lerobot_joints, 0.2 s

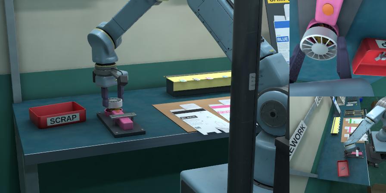R joints -30 37 7 94 -22 58 -5, 507 314 57, 1 0 -100, -49 87 0, 54. Torso joints 415. Camera -804 646 434, 91 -32 -26, -33 -94 -1
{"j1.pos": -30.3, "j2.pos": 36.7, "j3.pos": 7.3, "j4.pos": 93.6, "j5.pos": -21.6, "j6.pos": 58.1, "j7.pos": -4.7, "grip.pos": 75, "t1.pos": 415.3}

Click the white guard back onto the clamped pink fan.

{"j1.pos": -30.3, "j2.pos": 37.3, "j3.pos": 7.3, "j4.pos": 94.1, "j5.pos": -21.3, "j6.pos": 56.8, "j7.pos": -4.2, "grip.pos": 62, "t1.pos": 415.4}
